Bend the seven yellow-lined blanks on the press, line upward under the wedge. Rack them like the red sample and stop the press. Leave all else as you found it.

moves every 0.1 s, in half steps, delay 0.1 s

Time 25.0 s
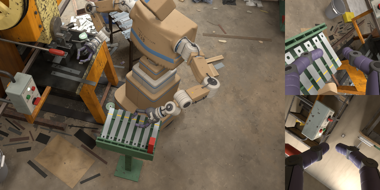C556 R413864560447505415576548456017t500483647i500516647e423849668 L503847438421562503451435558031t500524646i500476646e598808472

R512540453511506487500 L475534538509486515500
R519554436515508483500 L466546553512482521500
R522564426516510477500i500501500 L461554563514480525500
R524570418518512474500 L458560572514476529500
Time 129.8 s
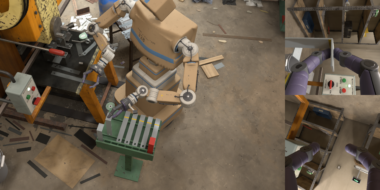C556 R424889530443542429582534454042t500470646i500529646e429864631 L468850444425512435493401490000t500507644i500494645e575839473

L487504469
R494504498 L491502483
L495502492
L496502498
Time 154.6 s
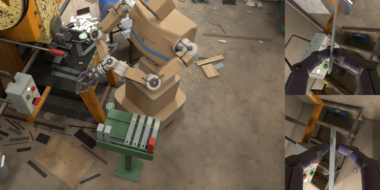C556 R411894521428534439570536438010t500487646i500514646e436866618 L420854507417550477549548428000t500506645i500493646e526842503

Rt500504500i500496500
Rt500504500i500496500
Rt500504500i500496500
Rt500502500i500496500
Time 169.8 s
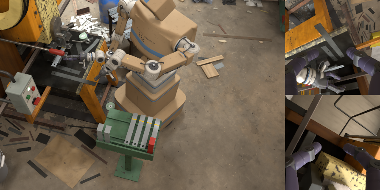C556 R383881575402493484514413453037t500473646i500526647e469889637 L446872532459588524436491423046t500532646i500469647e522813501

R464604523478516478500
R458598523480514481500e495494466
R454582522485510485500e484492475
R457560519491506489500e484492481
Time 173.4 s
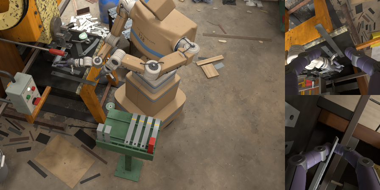C556 R360908586401511499491407463000t500493645i500506646e460884627 L446872532459588524436491423039t500529646i500473647e522813501

R533500491502504500500 Lt500491498i500514496
R553498488502504500500 Lt500497500i500505499
R574494478 Lt500501501i500496501
R588492473504500502500 Lt500504501
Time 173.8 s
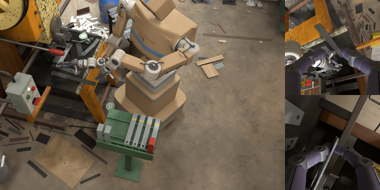C556 R369907584401511501489408462000t500493645i500506646e465886626 L446872532459588524436491423025t500523645i500481645e522813501

R588494467508494503500
R577494462512488505500
R565496459517480507500
R551496458521472506500e530508526
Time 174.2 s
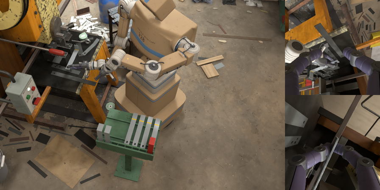C556 R388905576401509495494410456000t500493645i500506646e475888627 L447872532459588524436491423035t500526646i500474646e522813501

R543496458521468506500 L496498494498502502500
R537496457521466508500 L497494488496504504500
R533498457523466508500 L500488476493508511500
R531498459523468506500 L501480462491514515500
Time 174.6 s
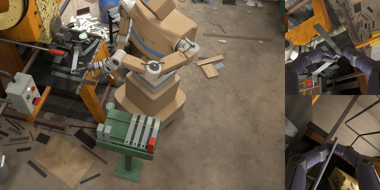C556 R397904566404506473510418444000t500493645i500506646e478890635 L447871531457587523435488425035t500526646i500474646e523812500

R531496459521468506500 L504472450488518521500
R531496459521466506500 L505466441486520525500
R533496457523464508500 L507464437484522527500
R533496457523466508500 L507462437484524527500
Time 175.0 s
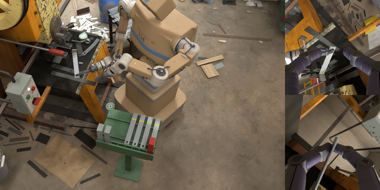C556 R404902557412508452528428436000t500493645i500506646e475890643 L448864520446582521429470436035t500526646i500474646e531812491

R531496457521466508500 L507462435484524527500
R531494455521466506500 L507464435486522527500
R532492453521466508500 L507464435484522529500
R532492451519466509500 L507462435484524529500
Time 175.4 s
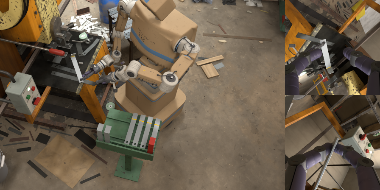C556 R412901547426512434548440436000t500493645i500506646e468889648 L450856506434572522428449453035t500526646i500474646e544812481

R534490447517464511500 L507462435484524527500
R536488443517464511500 L507462433484524527500
R537488441515464511500e456486479 L507462435484522529500
R537486437513462513500 L507462433484522529500
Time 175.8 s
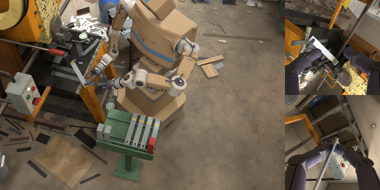C556 R421898535444516419567452444000t500493645i500506646e460886649 L452847493425560527434430472035t500526646i500474646e555812475

R537484435511462513500 L507464435486522527500
R537482433509464511500 L505466439486522527500
R540480427507462513500 L506470443486520525500
R542478422507462513500 L502476454489516519500
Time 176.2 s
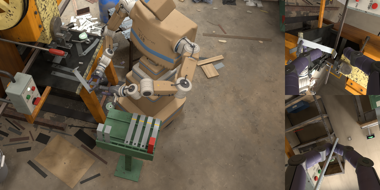C556 R430895521465518408584463461000t500493645i500506646e450882644 L454838480418547534447416490035t500526646i500474646e561813473

R542476422505462514500 L500484470493510513500
R542474420505462514500 L499490482495506508500
R542476420503462514500
R542476420503462514500
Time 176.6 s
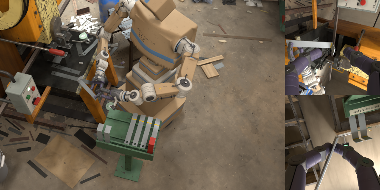C556 R439890506486520403594472481000t500493645i500506646e443877632 L455835474417542537454411498035t500526646i500474646e562811473

R542474418503462514500
R540474421503464514500
R535478431501468512500
R528480446501474510500
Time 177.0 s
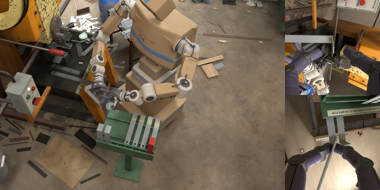C556 R449885489510522403598482506000t500493645i500506646e440867615 L455835474417542537455411498035t500526646i500474646e562811473

R519486462502482506500
R510492477502490504500
hold
hold
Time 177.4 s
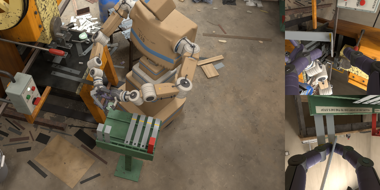C556 R454882480523524406597487520000t500493645i500506646e440860604 L455835474417542537455411498035t500526646i500474646e562811473

hold
hold
hold
hold
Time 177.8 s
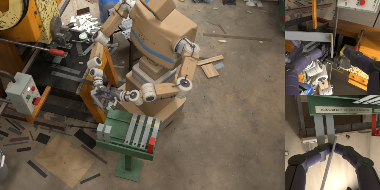C556 R454882480523524406597487520000t500493645i500506646e440859604 L455835474417542537455411498035t500526646i500474646e562811473

hold
hold
L487508507500502502500t500496500i500504500
L477516516500506504500
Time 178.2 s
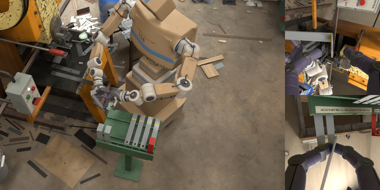C556 R454882480523524406597487520000t500493645i500506646e440859604 L455835474417541537455411498035t500526646i500474646e562811473

L466522523500508504500t500496500i500504500
L462526527500506504500t500496500i500504500
L462522523t500496500i500504500
L469518517t500496500i500504500
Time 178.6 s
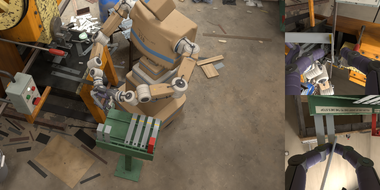C556 R454882480523524406597487520000t500493645i500506646e440859604 L449838478418539541457410500026t500521646i500479646e557814475

L477512510t500496500i500504500
L484508505t500496500i500504500
Lt500496500i500504500
Lt500496500i500504500
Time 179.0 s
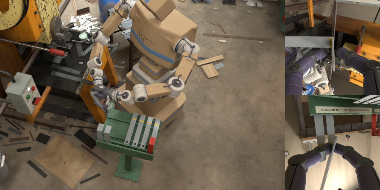C556 R454882480523524406597487520000t500493645i500506646e440859604 L445841481417539541458409500015t500516646i500484646e553815476

Lt500496500i500504500
Lt500496500i500504500
Lt500496500i500504500
Lt500496500i500504500
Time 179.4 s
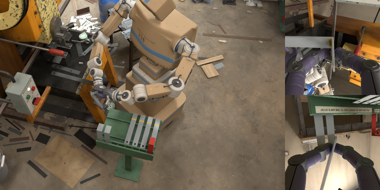C556 R454882480523524406597487520000t500493645i500506646e440859604 L445841481417539541458409500006t500511646i500488646e553815476

Lt500501500i500504500
Li500505500
Li500505500
Lt500493498i500507497
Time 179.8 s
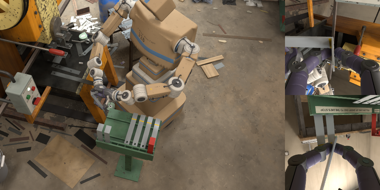C556 R454882480523524406597487520000t500493645i500506646e440859604 L445841481417539541458409500002t500511646i500493647e553815476

Lt500482492i500522487
R498502500 L496502500t500473484i500535474
Lt500472482i500537470
Lt500472483i500538471
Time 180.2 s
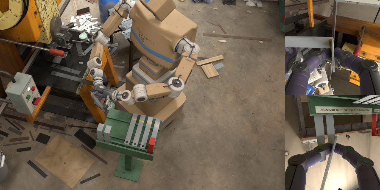C556 R454882480523524406597487520000t500493645i500506646e440859604 L445840481417539541458409500000t500508645i500495646e553815476

hold
hold
hold
hold
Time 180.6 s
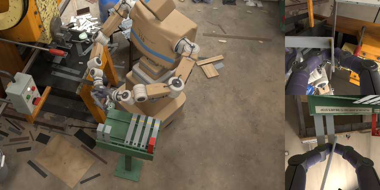C556 R454882480523524406597487520000t500493645i500506646e440859603 L445840481417539541458409500000t500507645i500495645e553815476

hold
hold
hold
hold
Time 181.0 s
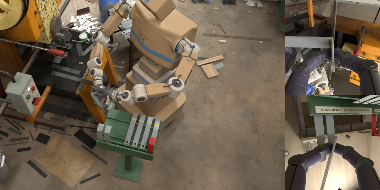C556 R454882480523524406597487520000t500493645i500506646e440859603 L445840481417539541458409500000t500507645i500495645e553815476

Rt500522488i500469480
R496502502t500508497i500488495
Rt500499500i500501500
Rt500497500i500503500
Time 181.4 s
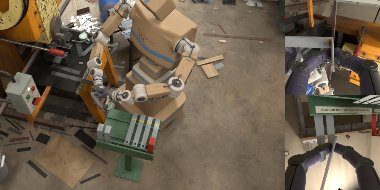C556 R454882480523524406597487520000t500492646i500507647e440859604 L445841481417539541458409500000t500507645i500495645e553815476

R496500506t500495499i500504499 L498500498
R495500514t500483499i500517499 L500496496498496502500
R490500527500502500500t500479500i500521500 L506494494498490504500
R485498539502504502500t500485500i500516500 L513496489496484504500
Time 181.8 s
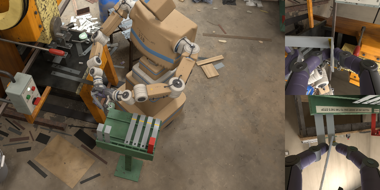C556 R453882482523524405597487520020t500481645i500517646e439860605 L445840480416538539459409500000t500507645i500495646e553816476

R478496554504508506500 L521498484496476504500
R473500562505514508500t500499500i500503500 L526500480494470506500
R467504567507520511500 L534506475493466509500
R463508567509524513500 L540510475493464509500
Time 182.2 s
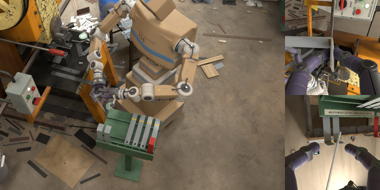C556 R449881494513528405599492512042t500470646i500529646e435863617 L450839476409535521463407496000t500507645i500495646e564820472

R459514565511528515500 L542514475493462509500
R461518559513530517500 L540514475495464508500
R460518555514532519500 L540516473495464508500
R458518555514532521500e503508516 L542516473493462509500
